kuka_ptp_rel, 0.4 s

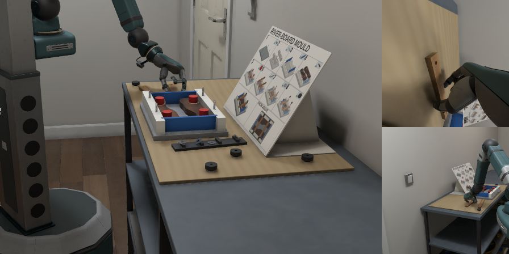R joints 70 42 112 -28 -56, 251 -581 893, -32 -58 -75, 88 -48 0, 23, tips 15 20 125, 15 73 126, 7 44 74. Torso joints 655. Base. Camera -883 -2009 1405, 61 72 -34, 77 -64 2

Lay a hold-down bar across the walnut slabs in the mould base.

PTP_REL {A1 0.04, A2 0.19, A3 -0.17, A4 0.01, A5 -0.01}
GRIP(14.5)
SET_thumb({thumb_x -0.5, thumb_y 6.2, thumb_z -0.1})
SET_index({index_x 0.0, index_y -7.1, index_z 0.0})
